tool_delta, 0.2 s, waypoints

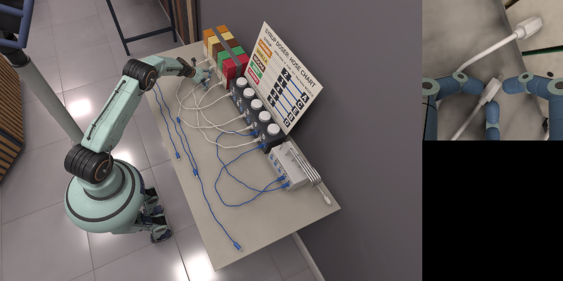R -28 1074 1026, 55 75 36, 78 -31 -55, 27, tips 0 -21 132, 19 11 133, -19 11 132. Base. Camera 1086, 0 87 49, 100 1 0

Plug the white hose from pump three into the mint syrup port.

R497499505499500499482t500506499i493496500m506496500 B500500500
